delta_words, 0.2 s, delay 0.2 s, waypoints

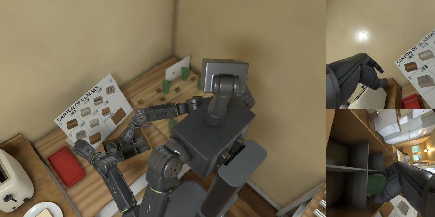R -211 1216 657, -45 88 15, -32 0 -95, 36, tips 12 5 105, 12 69 105, 5 38 53, -8 36 47, -18 35 42. L -380 1016 528, -57 71 42, 57 71 -41, 9, tips 13 -24 104, 13 -55 105, 6 -37 62, -9 -34 56, -18 -33 50. Base. Camera 2173, 0 81 59, 100 0 0

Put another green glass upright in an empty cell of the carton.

R right 0 open 6t500495500i500505500m500500500r500500500l500500500 L right 0 tipaway 0 open 1t500501500i499499500m500500500r500500500l499500499 B500500500
